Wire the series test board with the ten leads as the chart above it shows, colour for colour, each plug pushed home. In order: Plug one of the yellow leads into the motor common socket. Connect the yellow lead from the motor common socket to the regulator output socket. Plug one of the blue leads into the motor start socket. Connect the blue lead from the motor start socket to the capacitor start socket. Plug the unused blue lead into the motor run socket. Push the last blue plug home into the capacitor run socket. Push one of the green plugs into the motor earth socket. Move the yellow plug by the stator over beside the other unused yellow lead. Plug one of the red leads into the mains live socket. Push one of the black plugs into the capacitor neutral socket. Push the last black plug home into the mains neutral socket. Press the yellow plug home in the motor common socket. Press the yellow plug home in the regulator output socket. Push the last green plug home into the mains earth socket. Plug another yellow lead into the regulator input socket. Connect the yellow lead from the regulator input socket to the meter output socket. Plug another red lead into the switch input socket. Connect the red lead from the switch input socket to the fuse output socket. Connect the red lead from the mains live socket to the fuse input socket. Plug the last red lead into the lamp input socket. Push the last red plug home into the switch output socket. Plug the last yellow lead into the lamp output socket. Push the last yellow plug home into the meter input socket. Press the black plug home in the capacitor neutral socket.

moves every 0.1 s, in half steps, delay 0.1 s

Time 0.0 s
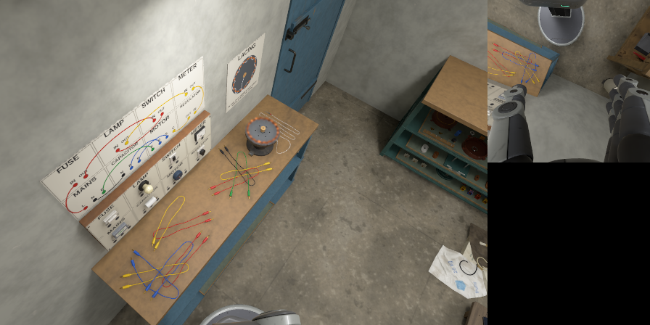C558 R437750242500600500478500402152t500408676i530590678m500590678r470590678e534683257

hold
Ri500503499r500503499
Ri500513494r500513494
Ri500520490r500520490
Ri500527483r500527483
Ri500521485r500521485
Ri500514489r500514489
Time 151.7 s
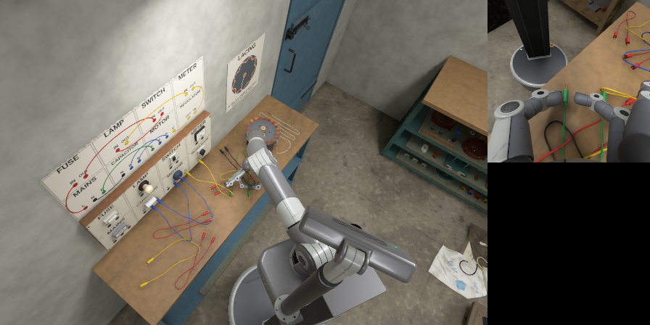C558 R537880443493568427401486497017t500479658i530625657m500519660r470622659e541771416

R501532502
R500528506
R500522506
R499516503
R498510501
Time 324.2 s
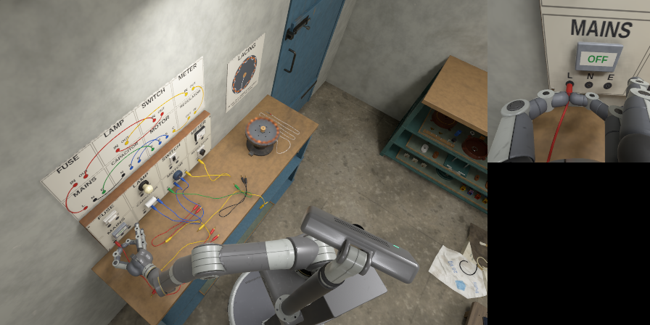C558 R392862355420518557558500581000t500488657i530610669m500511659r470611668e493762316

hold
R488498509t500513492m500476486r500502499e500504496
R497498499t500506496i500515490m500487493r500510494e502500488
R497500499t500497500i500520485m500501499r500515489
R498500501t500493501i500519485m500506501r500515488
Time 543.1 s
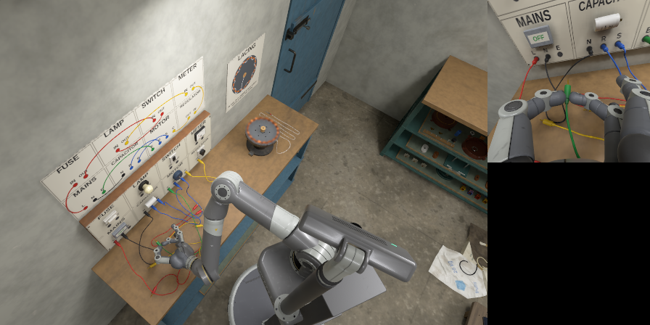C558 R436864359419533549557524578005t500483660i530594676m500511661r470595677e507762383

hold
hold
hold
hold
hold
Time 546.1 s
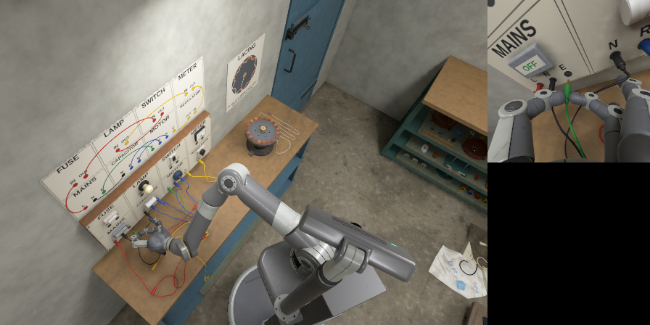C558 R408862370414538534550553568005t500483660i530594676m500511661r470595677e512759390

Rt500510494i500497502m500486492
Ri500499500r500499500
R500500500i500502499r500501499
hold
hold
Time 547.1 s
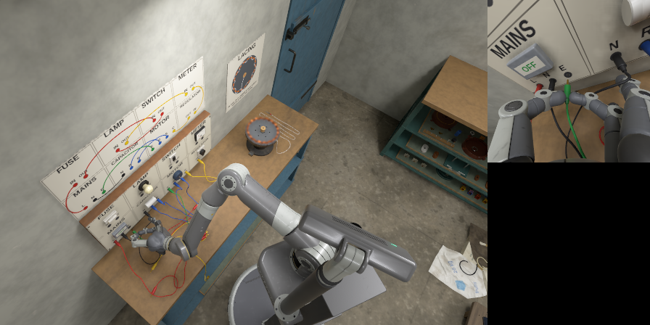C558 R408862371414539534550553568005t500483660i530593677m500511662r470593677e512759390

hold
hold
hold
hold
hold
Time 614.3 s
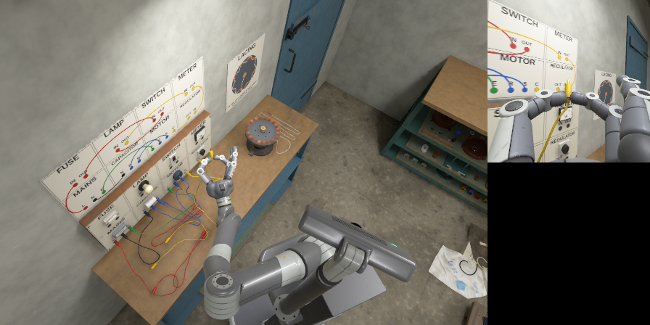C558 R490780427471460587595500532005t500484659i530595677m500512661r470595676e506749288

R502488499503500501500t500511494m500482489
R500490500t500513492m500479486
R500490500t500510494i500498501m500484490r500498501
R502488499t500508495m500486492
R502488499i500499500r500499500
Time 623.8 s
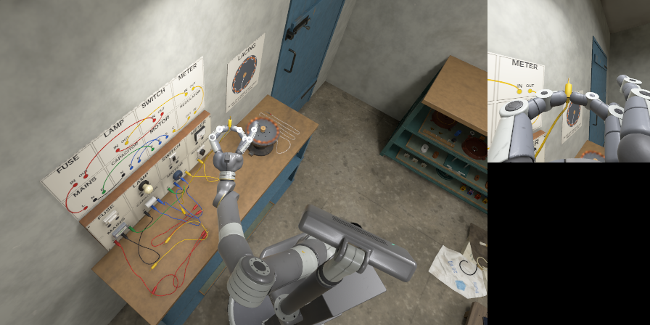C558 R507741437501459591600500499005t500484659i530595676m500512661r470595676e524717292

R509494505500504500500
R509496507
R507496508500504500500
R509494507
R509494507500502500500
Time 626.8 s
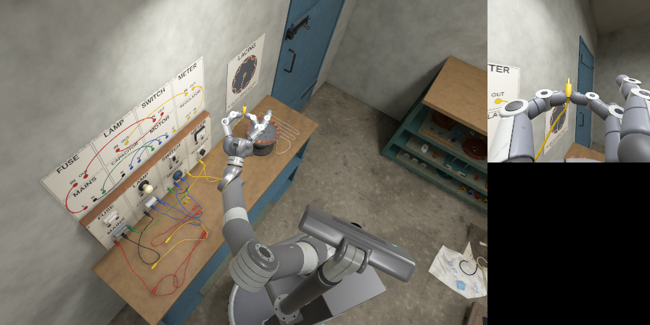C558 R519733448513461591599500486005t500484659i530594676m500512661r470594677e525711300

R500500500
hold
hold
hold
hold
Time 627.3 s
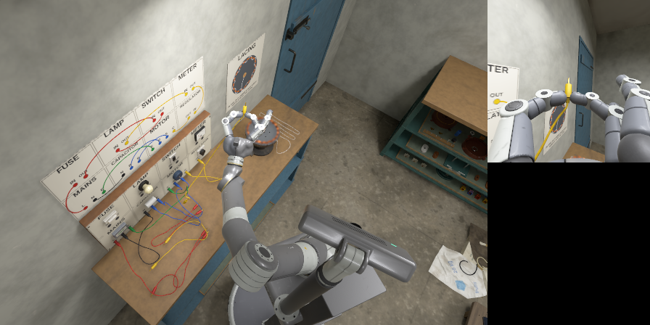C558 R519733448514461591599500485005t500484659i530594676m500512661r470594677e525711300

hold
hold
hold
hold
hold
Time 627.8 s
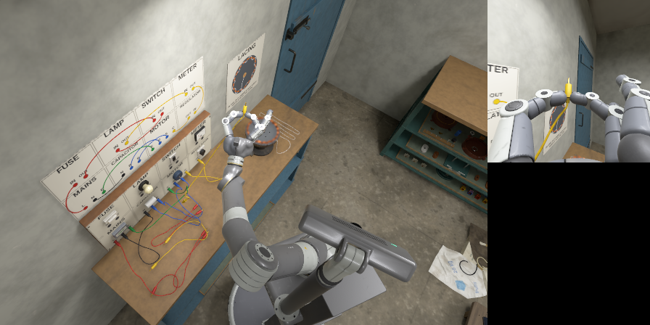C558 R519733448514461591599500485005t500484659i530594676m500512661r470594677e525711300

hold
hold
hold
hold
hold
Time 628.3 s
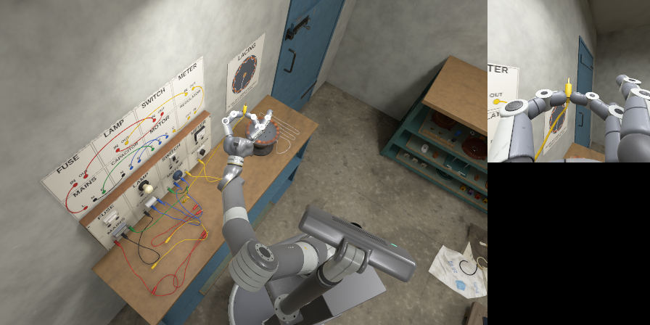C558 R519733448514461591599500485005t500484659i530594676m500512661r470594677e525711300

hold
hold
hold
hold
hold
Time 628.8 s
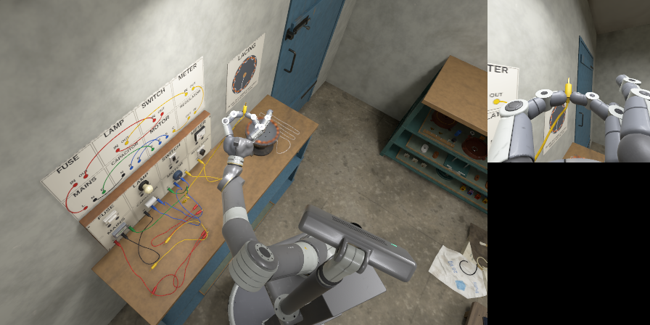C558 R519733448514461591599500485005t500484659i530594676m500512661r470594677e525711300

hold
hold
hold
hold
hold
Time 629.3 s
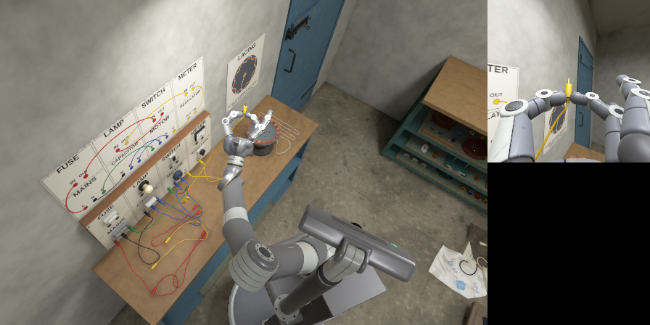C558 R519733448514461591599500485005t500484659i530594676m500512661r470594677e525711300

hold
hold
hold
hold
hold
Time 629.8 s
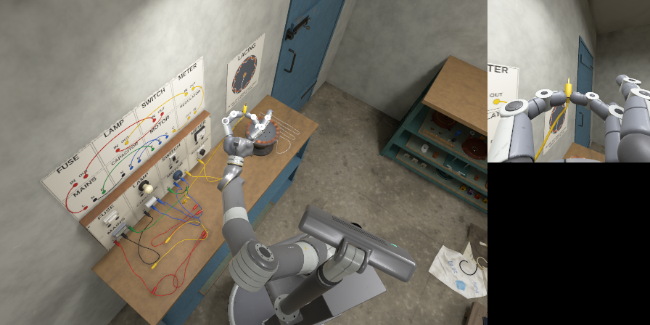C558 R519733448514461591599500485005t500484659i530594676m500512661r470594677e525711300

hold
hold
R502496499
R503492501
R503488501
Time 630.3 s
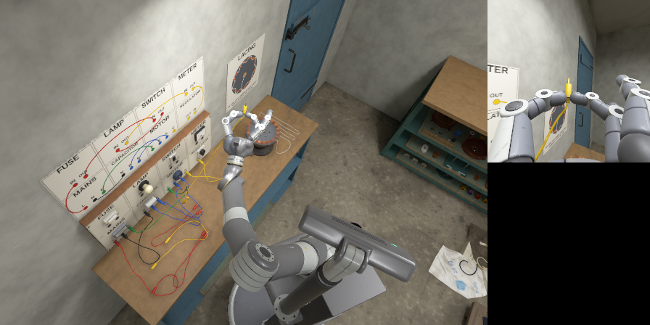C558 R520733448514461591599500485005t500484659i530594676m500512661r470594677e525711300

R503488501
R503490501
R503490501502500499500
R504488500
R505488502
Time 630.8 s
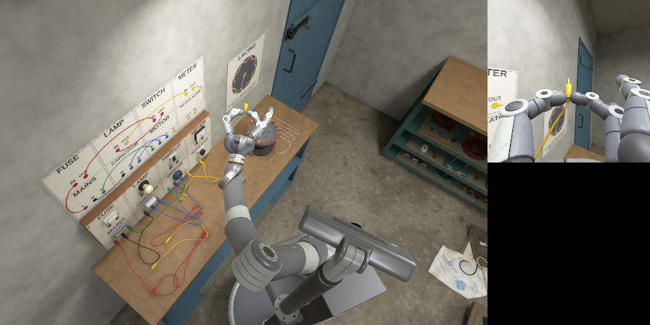C558 R520730448514460591599500485005t500484659i530594676m500512661r470594677e527710300

R505488502t500510493i500501500m500484490r500501500
R503488501t500513492m500481488
R503490501502500499500t500514491m500478486
R505488502t500516490m500476484
R505488502t500517488m500474481
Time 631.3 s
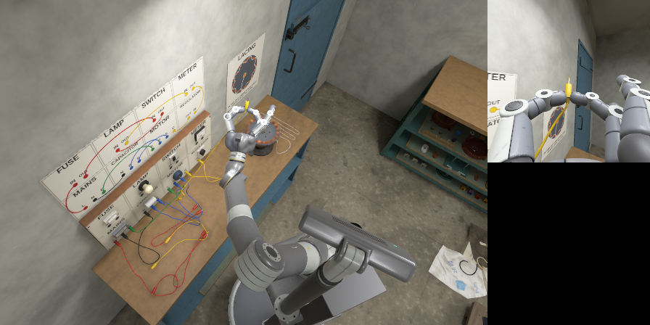C558 R521727448513459590599500485005t500484659i530595676m500512661r470595677e529709300

R504488500
R503490501503498501500
R503490501
R503490501
R504488500
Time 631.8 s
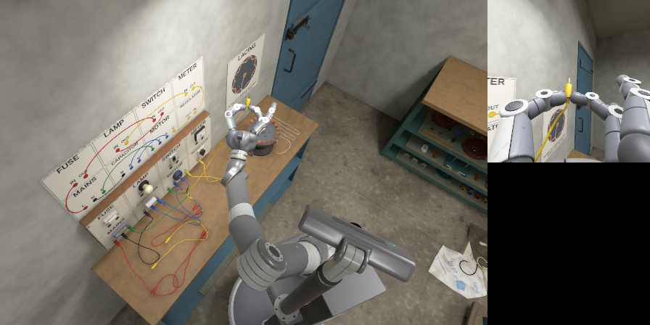C558 R522724449513459590599500486005t500484659i530595676m500512661r470595677e530707300

R504488500
R503490501e510490505
R503490503
R505488502502500499500
R504488500
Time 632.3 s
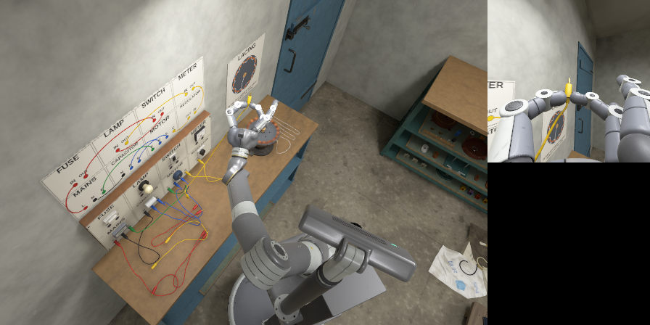C558 R523721449513458590599500486005t500484659i530595676m500512661r470595677e532705301

R503488501
R503488501
R504490500
R504490500
R503488503
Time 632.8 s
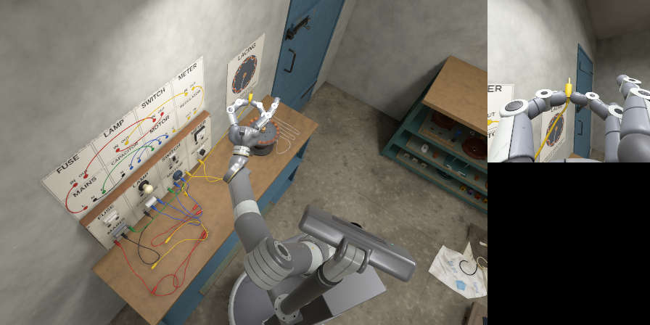C558 R523718449513458590599500486005t500484659i530595676m500512661r470595677e534704300

R503488503502500499500
R505488502
R507488502
R505488502
R505488502
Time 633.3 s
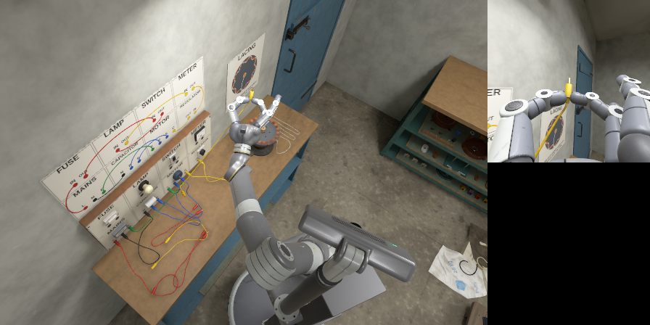C558 R524715450513457589599500486005t500484659i530595676m500512661r470595677e535703300

R505488502
R505488502e508494503
R507488502503500501500e509494505
R507486502m500475483
R508486503
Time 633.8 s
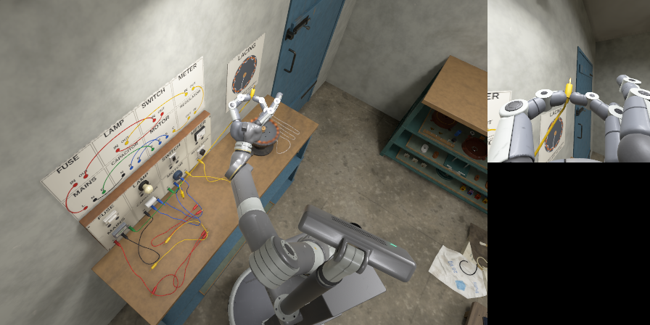C558 R525712450513456589599500486005t500484659i530595676m500512661r470595677e537702301

R508486503
R505488502
R503490503
R503490501500502500500
R503490501
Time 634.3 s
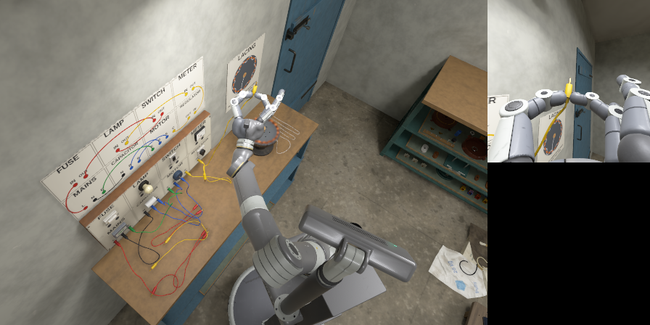C558 R526709451513456589599500486005t500484659i530595676m500512661r470595677e539700301

R503488501
R503488503
R505490502
R505490502
R504490500i500499500m500476484
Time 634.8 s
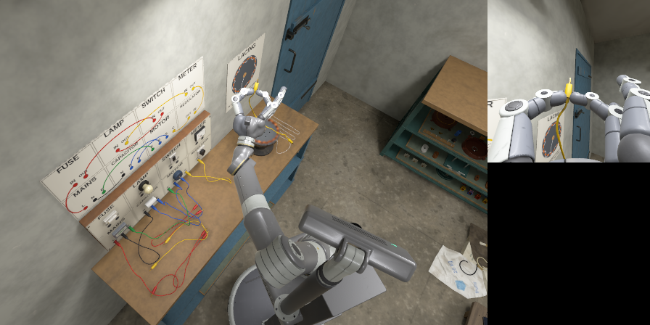C558 R527706451514456589599500485005t500484659i530595676m500512661r470595677e541700301

R504490500t500514490i500497501m500481488r500498500
R505490502t500510493i500496502m500486493r500497501e494504496
R503490503i500498501m500488493e491506495
R503490501i500501500r500500499e494506496
R504488500t500509494i500502499m500487493r500501499e496504495
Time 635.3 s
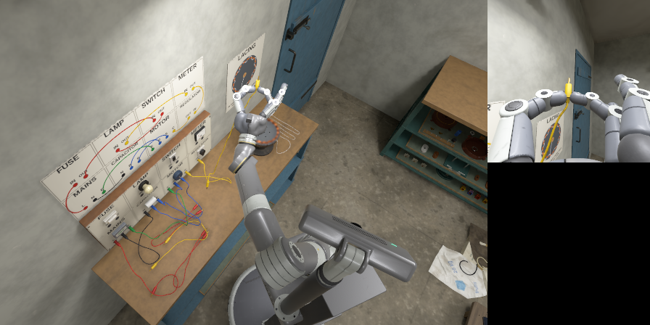C558 R528703452513456589599500485005t500484659i530592678m500512661r470592677e541700300

R505488502500502500500e497504497
R505490502e497504497
R503490503e497504497
R503490503e497504497
R505490502e496504495
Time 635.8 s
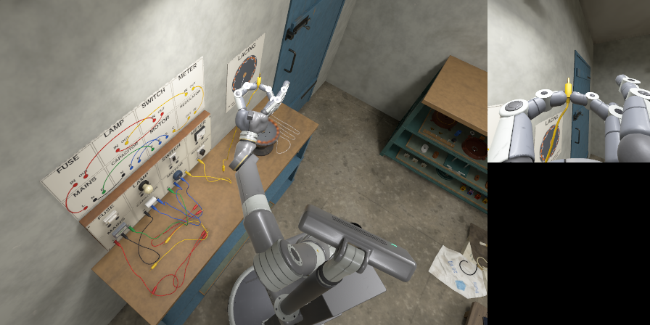C558 R529700452514456589599500484005t500484659i530593677m500512662r470593676e540701299

R504488500e496504495
R504488500e496504495
R504490500e497504497
R505490502e497504497
R503490503e497504497
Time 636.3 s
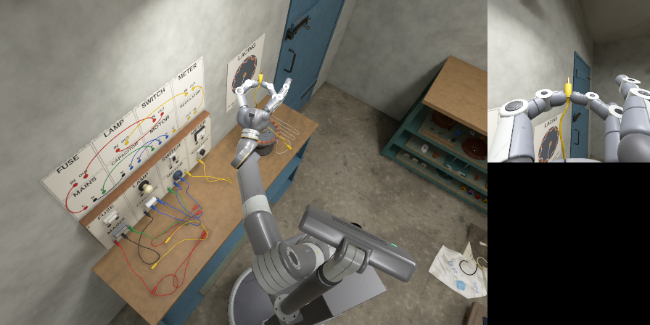C558 R530697453514456589599500484005t500484659i530593677m500512662r470593676e539702298

R503490503e495504498
R503490501e495504498
R504490500e497504497
R505488502500502500500e497504497
R505488502e495504498
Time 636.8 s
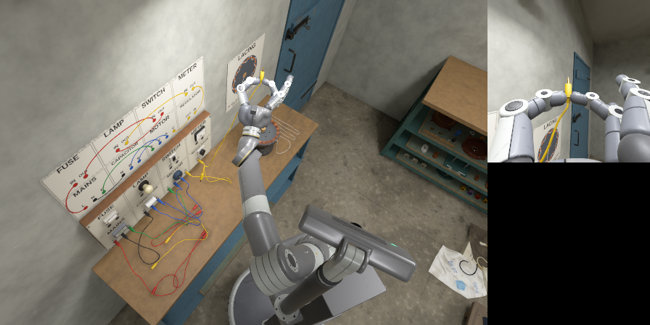C558 R531694453514456589599500484005t500484659i530593677m500512662r470593676e538703297

R505490502e495504498
R504490500e495504498
R503490503e495504498
R503490503i500501500m500486491r500501500e496504500
R505488502e497504497
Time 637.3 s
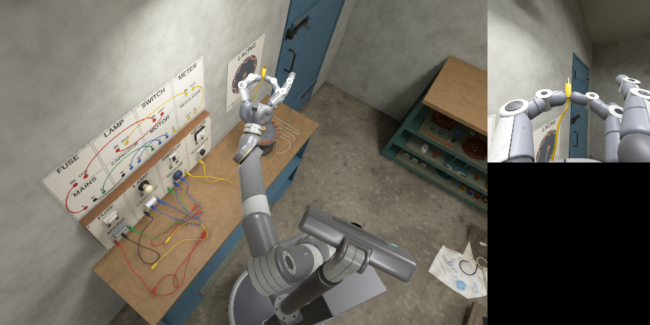C558 R532691454515456589599500483005t500484659i530593677m500512662r470593676e536704296

R504488500e495506498
R503490501e493506498
R503490501e493506498
R505490502e493506498
R505488502
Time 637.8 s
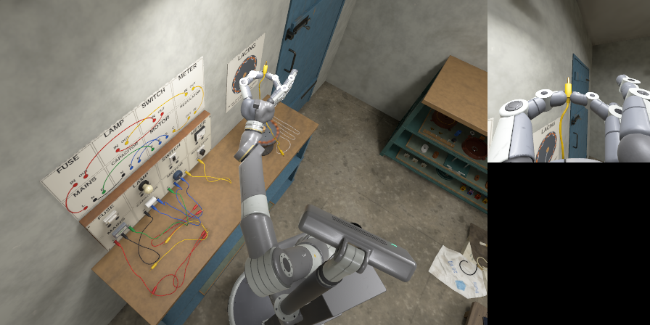C558 R533689454515456589599500483005t500484659i530594677m500512662r470594676e535706296

R505488502500502500500
R505490502e491508499
R503490501e488510498
R503490501e489508500
R505490502e489508500
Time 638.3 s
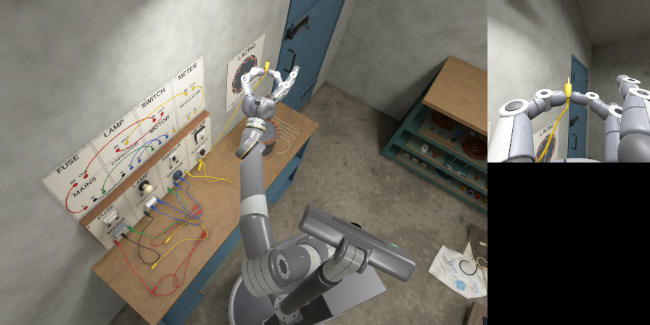C558 R534685455516456589598500483005t500484659i530594677m500512662r470594676e533707296

R505492502e491508499
Re496504500
hold
R500498500
hold
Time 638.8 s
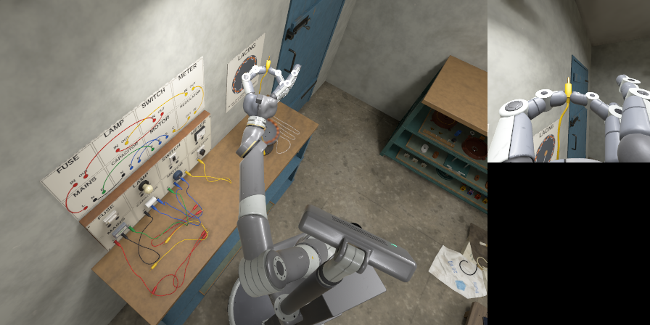C558 R535684455516456589598500483005t500484659i530594677m500512662r470594676e531709296

hold
hold
hold
hold
Rt500508496
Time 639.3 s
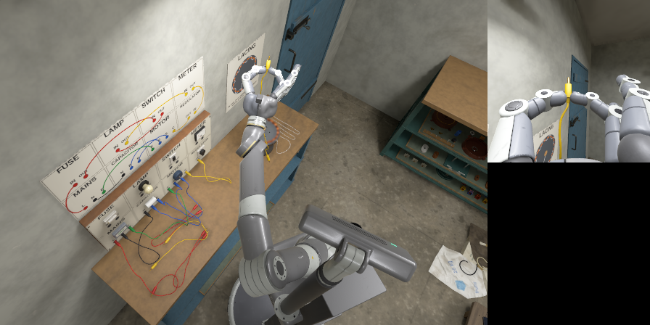C558 R535684455516456589598500483005t500484659i530594677m500512662r470594676e531709296

hold
hold
hold
hold
hold
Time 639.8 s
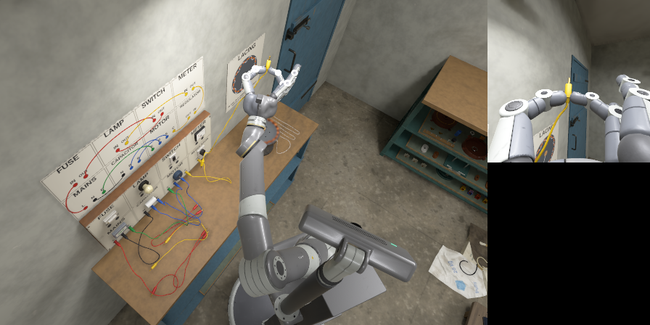C558 R535684455516456589598500483005t500484659i530594677m500512661r470594676e531709296

hold
hold
hold
hold
hold
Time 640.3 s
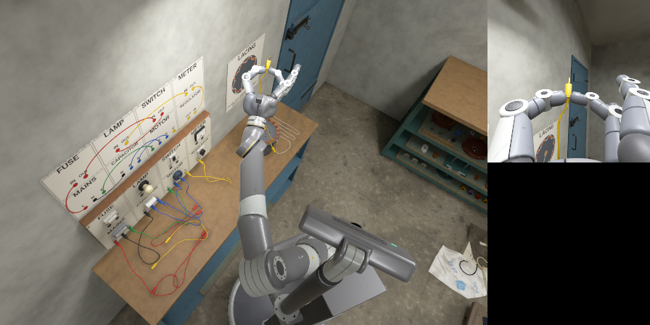C558 R535684455516456589598500483005t500484659i530594677m500512661r470594676e531709296

hold
hold
hold
hold
hold
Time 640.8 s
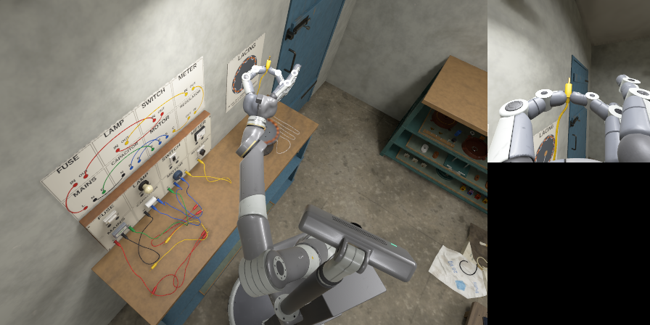C558 R535684455516456589598500483005t500484659i530594677m500512661r470594676e531709296

hold
hold
hold
hold
hold
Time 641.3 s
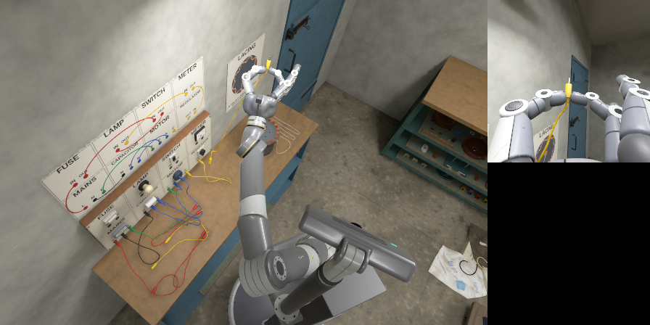C558 R535684455516456589598500483005t500484659i530594677m500512661r470594676e531709296

hold
hold
hold
hold
hold
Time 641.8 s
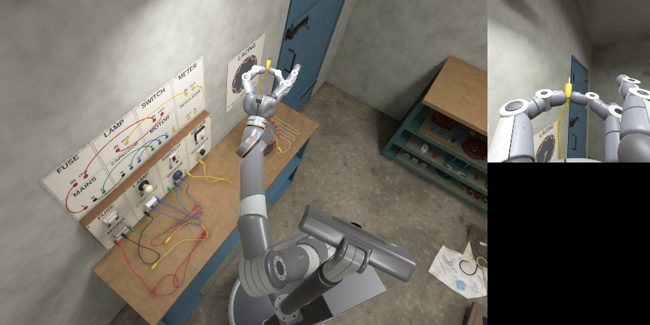C558 R535684455516456589598500483005t500484659i530594677m500512661r470594676e531709296

hold
hold
hold
hold
hold
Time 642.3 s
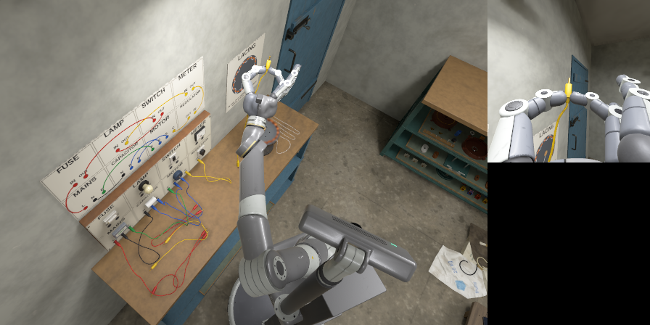C558 R535684455516456589598500483005t500484659i530594677m500512661r470594676e531709296

hold
hold
hold
hold
hold
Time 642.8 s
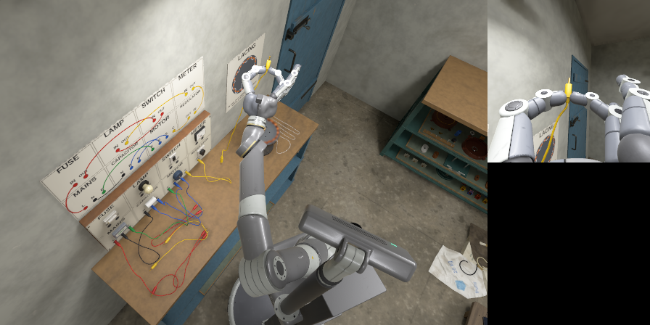C558 R535684455516456589598500483005t500484659i530594677m500512661r470594676e531709296

hold
hold
hold
hold
hold
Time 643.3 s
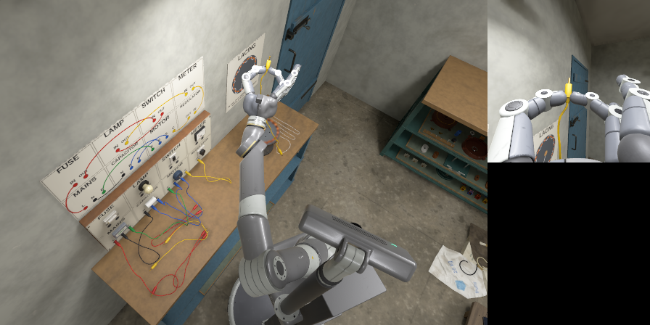C558 R535684455516456589598500483005t500484659i530594677m500512661r470594676e531709296

hold
hold
hold
hold
hold
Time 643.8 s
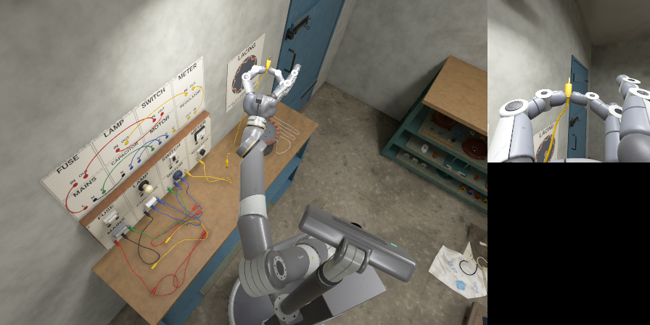C558 R535684455516456589598500483005t500484659i530594677m500512661r470594676e531709296

hold
hold
hold
hold
hold
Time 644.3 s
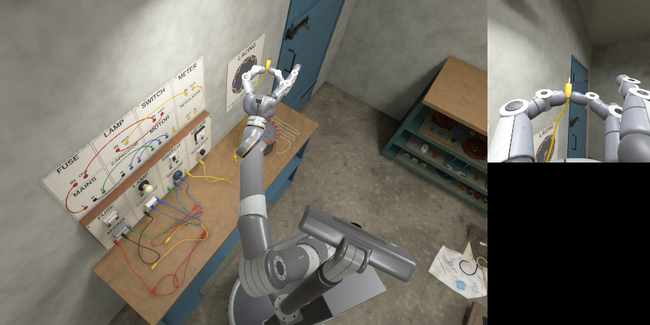C558 R535684455516456589598500483005t500484659i530594677m500512661r470594676e531709296

hold
hold
hold
hold
hold
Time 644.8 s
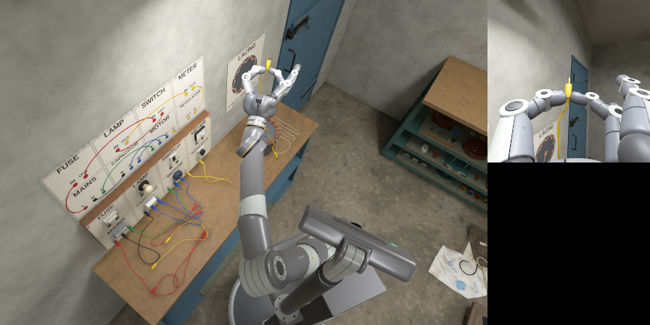C558 R535684455516456589598500483005t500484659i530594677m500512661r470594676e531709296

hold
hold
hold
hold
hold
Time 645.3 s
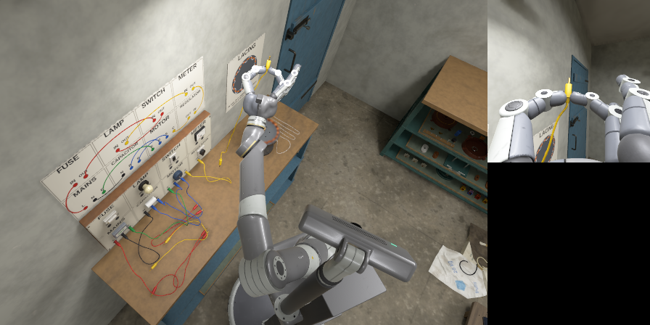C558 R535684455516456589598500483005t500484659i530594677m500512661r470594676e531709296

hold
hold
hold
hold
hold
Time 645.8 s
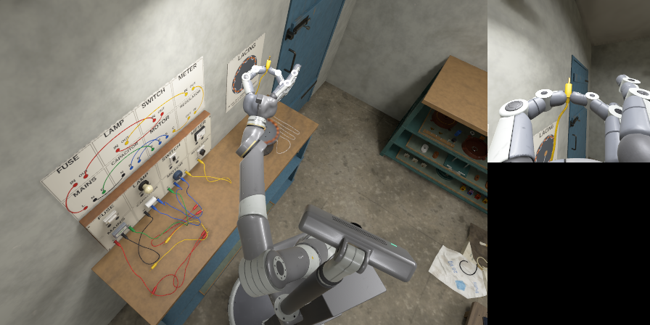C558 R535684455516456589598500483005t500484659i530594677m500512661r470594676e531709296

hold
hold
hold
hold
hold
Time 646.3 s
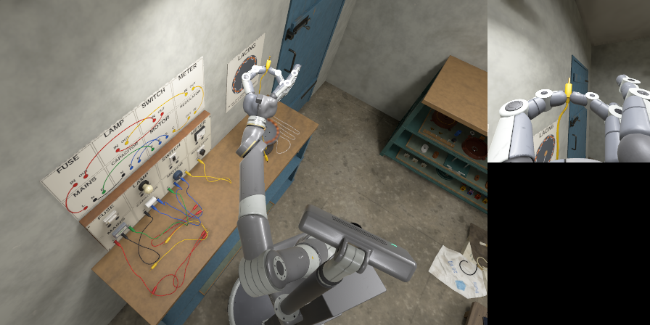C558 R535684455516456589598500483005t500484659i530594677m500512661r470594676e531709296

hold
hold
hold
hold
hold
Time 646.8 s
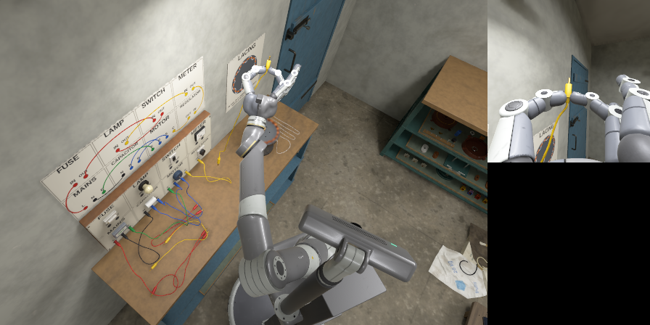C558 R535684455516456589598500483005t500484659i530594677m500512661r470594676e531709296

hold
hold
hold
hold
hold
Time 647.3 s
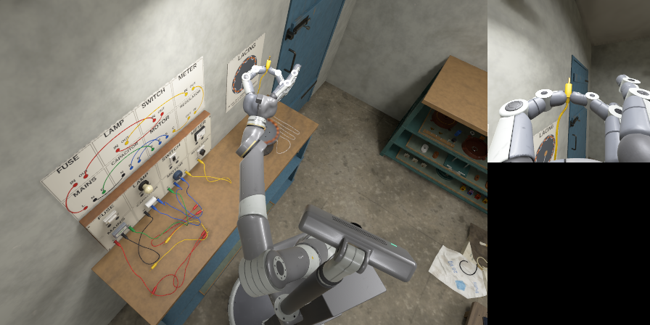C558 R535684455516456589598500483005t500484659i530594677m500512661r470594676e531709296

hold
hold
hold
hold
hold
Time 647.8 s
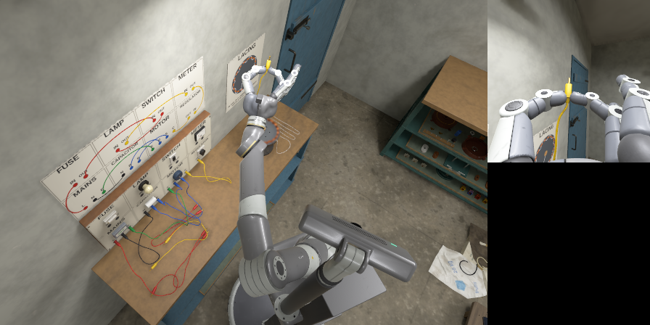C558 R535684455516456589598500483005t500484659i530594677m500512661r470594676e531709296

hold
hold
hold
hold
hold
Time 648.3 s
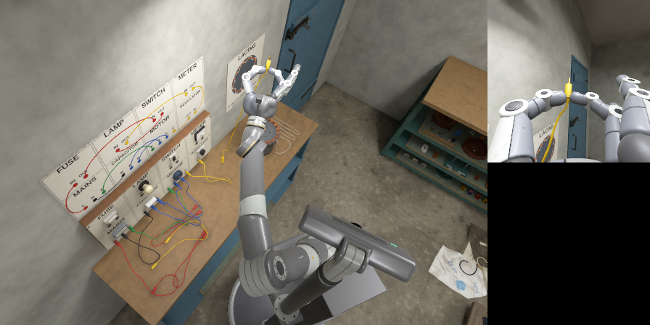C558 R535684455516456589598500483005t500484659i530594677m500512661r470594676e531709296

hold
hold
hold
hold
hold
